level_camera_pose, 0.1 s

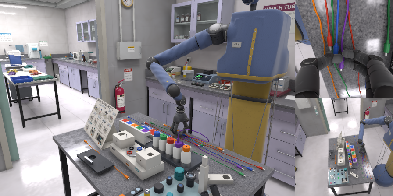R 238 678 1401, 0 100 0, -88 0 -48, 0, tips 0 -13 159, 15 5 159, -15 10 160. Base. Camera 690, 0 27 96, 100 1 0
R559670600500600500412500452000t500500500i500500500m500500500 B500500500

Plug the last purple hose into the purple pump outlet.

R560671605t500508495i500496497m500492496
